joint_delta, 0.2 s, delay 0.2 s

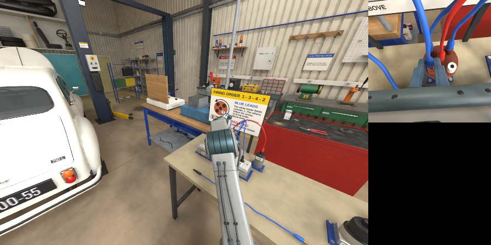R joints -5 44 -26 69 -14 33 47, 789 -206 177, 51 -50 -70, -71 -71 -1, 14. Torso joints 432. Base. Camera 16 147 655, 90 -3 -43, -4 -100 0

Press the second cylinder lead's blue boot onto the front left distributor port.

R495503494504497494504486 B500500500
